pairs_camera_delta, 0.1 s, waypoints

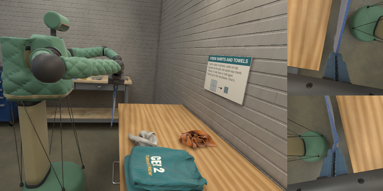R -205 -42 1259, -18 71 69, 98 8 17, 4. L -268 -131 1656, -10 98 15, -98 -8 -17, 2. Base. Camera 1387, 7 -97 -24

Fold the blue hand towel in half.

R: position x=+5 y=+16 z=+4 rotation rx=+0.3 ry=+0.1 rz=-3.1 grip=+2 | L: position x=+6 y=+15 z=+6 rotation rx=+0.0 ry=+0.5 rz=-3.2 grip=-2 | base forward=+0 left=+0 turn_left=+0.0
